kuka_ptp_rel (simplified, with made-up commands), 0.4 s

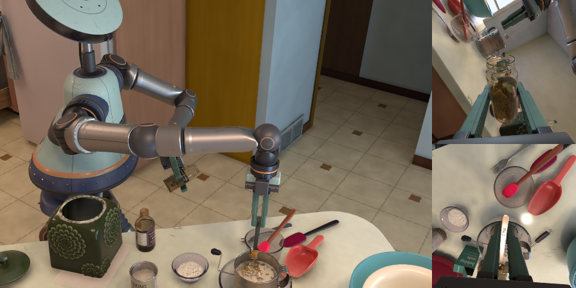R joints 111 36 -114 38 -77 97 -85, 565 -436 172, -1 -10 -99, 99 -11 0, 10. L joints 63 16 -93 115 -14 -27 -34, 343 -209 121, 29 -95 -9, -32 -18 93, 44. Torso joints 366. Camera 483 -1457 982, -3 86 -50, 100 5 4

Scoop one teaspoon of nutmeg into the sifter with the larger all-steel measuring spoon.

R: PTP_REL {A1 0.31, A2 0.87, A3 0.39, A4 0.67, A5 0.33, A6 -0.33, A7 -0.02}
R: GRIP(0.0)
L: GRIP(34.2)
